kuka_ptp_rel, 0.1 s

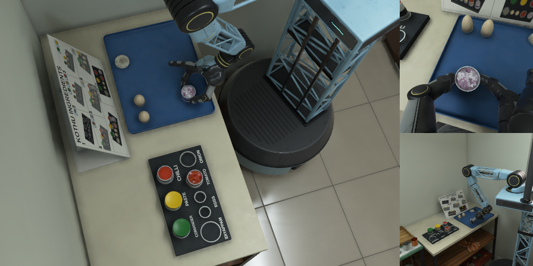R joints 8 84 -5 130 -5 -77 93, 513 -100 44, 67 -8 -74, -13 -99 0, 47, tips 0 -34 175, 30 126 156, 0 36 178, -30 126 155. Torso joints 827. Camera 1029 518 1702, -25 -26 -93, -81 59 6

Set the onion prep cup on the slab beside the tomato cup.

PTP_REL {A1 0.05, A2 -0.68, A3 -0.01, A4 0.68, A5 -0.08, A6 -0.01, A7 -0.06}
GRIP(32.2)
